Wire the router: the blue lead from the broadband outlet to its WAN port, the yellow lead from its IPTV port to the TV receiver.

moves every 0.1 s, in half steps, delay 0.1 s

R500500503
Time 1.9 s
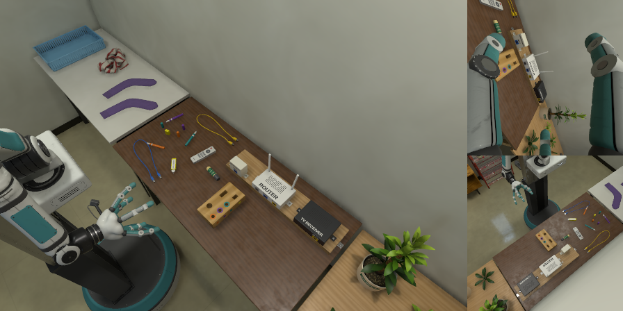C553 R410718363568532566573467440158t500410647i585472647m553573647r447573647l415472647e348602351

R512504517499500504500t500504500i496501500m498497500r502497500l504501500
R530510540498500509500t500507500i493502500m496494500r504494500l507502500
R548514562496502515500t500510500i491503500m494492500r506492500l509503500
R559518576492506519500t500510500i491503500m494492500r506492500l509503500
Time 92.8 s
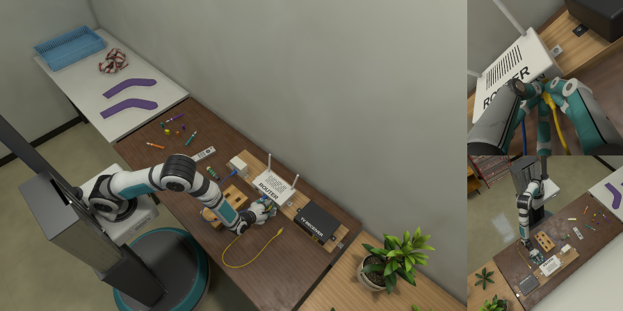C553 R531806406564550558460587469014t500486647i514494647m513508646r489511647l486495646e449681375

hold
R503494503
hold
Rr538490474
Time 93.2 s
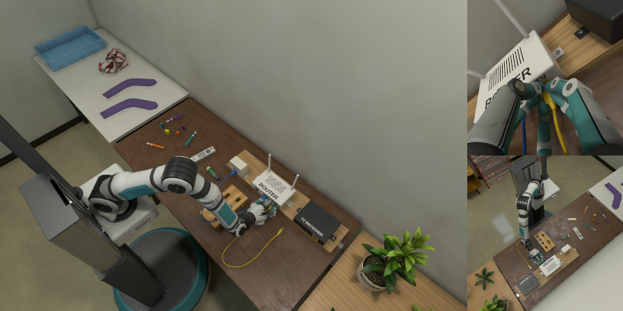C553 R531806406566547559463588472014t500486647i514494647m513509646r490511647l486495646e450683374

R502494504504500495500
R503496505512500489500m463496480r538489474
R506498505517500483500
R506498505518500478500
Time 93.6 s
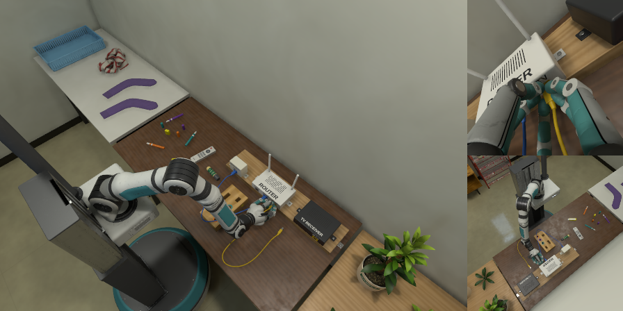C553 R531806406568541561466591476014t500486647i514494647m513509646r490511647l486495646e450684374

R508498509516500480500
R508500509511500486500
R511498512508500491500
R514496514
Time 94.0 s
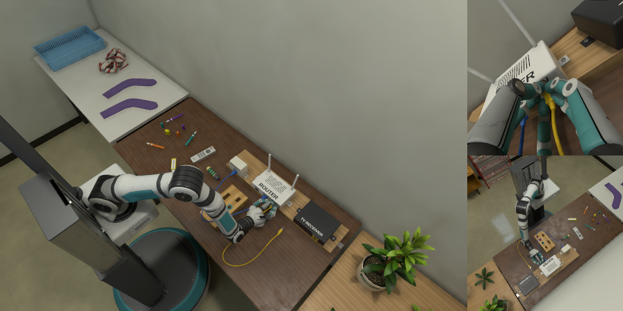C553 R532806407571528564477596485014t500486647i514494647m513508646r490511646l486495646e454692372

R514496514m461498480
Rr538490475
R514496511m461499481
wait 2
R506496505t500503500i497503500m481503496r516498494l502501500
R497496500t500505500i495503500m491504500r505501499l504502500
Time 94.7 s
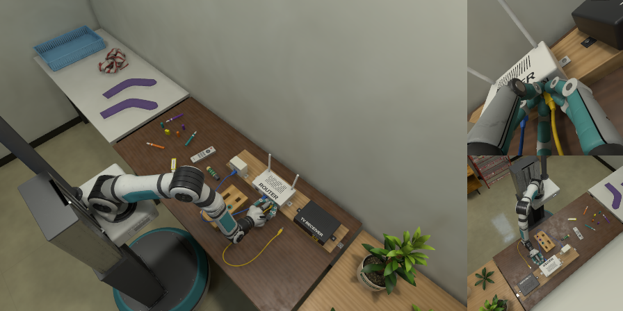C553 R532806408571527565477596486013t500486647i514494647m514507646r490510646l486495646e454693372

R497498500t500506500m494504500r503501500l504502500
R496498502t500506500i494503499m495503500r502500500l505501500
Rt500507499i492503501l506501500
R496500502t500498499i496501501m494498499r505497499l500499499
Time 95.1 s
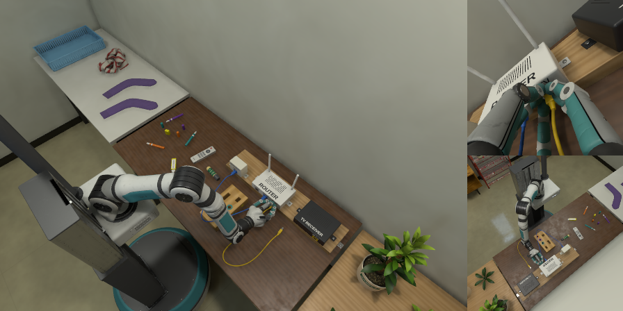C553 R532805407572526565478597486014t500490648i511497648m514510647r488512647l489497647e454693372

R494500501t500493499i504498497m495500499r504499499l496498499
Rt500489499i508496496m496504498r503502498l493496498
R496498499t500490499i512496498m498508498r500507498l491496500
R494498498t500491499i511497499m500511498r498510497l490496500
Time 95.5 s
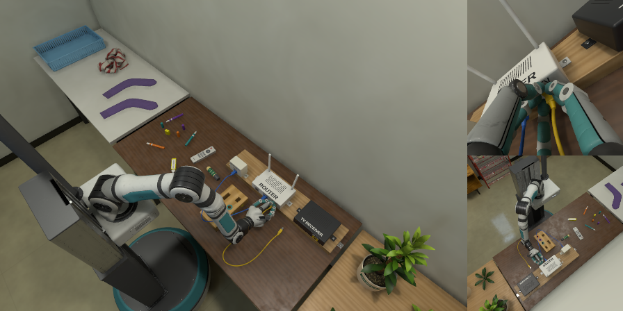C553 R532805407572526565478597486018t500484647i512496647m515511647r488513648l486496647e454693372

R491498495m499511499r498509498
R491498495i504499500m498510499r498507499l496499500
R491496495m497507499r498501501
R492494494m497504500r499498502
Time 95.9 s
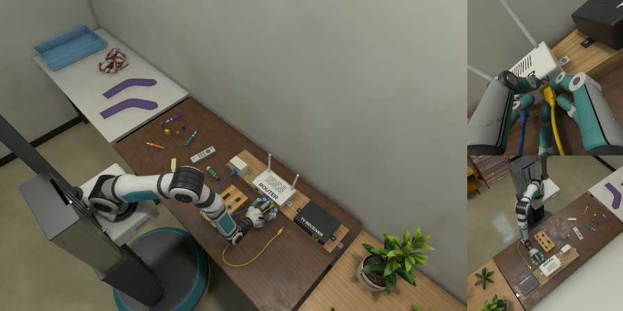C553 R531805406572526565478597486036t500476646i523493646m515522645r486522645l477492646e454692371

R491490492497500503500m500498501
R486488489495500506500m501495502
R481482482490500510500m502495501
R473478476485500516500
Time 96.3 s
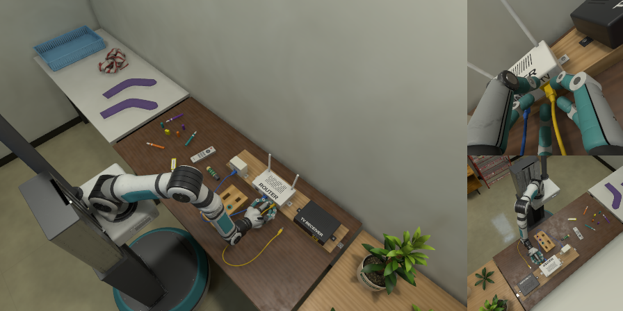C553 R529804405571529564476596484036t500475646i523492647m514523646r485521647l477492647e452689370

R466474469482498519500
R461476466483500517500
R473484476490500512500
hold
